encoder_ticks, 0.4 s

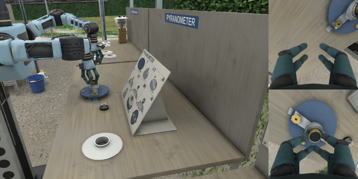R joints 90 14 -97 99 -94 86 -37, 408 11 88, 3 -6 -100, 53 -85 7, 24, tips 18 -16 128, 19 25 131, -19 5 125, -19 -4 125. L joints 117 48 -119 107 -75 77 -87, 463 201 149, 0 0 -100, -76 -65 0, 30, tips 19 24 131, 19 -23 131, -19 -23 131, -19 23 131. Torso joints 722. Base. Camera 369 -1072 498, 25 88 -41, 96 -28 -3
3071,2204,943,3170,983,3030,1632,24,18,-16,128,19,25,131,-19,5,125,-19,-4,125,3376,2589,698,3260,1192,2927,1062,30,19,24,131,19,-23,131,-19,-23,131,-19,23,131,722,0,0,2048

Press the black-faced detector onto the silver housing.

3073,2206,945,3172,987,3032,1631,9,19,17,109,19,-30,89,-19,-27,97,-19,28,97,3376,2590,698,3262,1191,2927,1063,31,19,23,131,19,-23,131,-19,-23,131,-19,23,131,722,0,0,2048
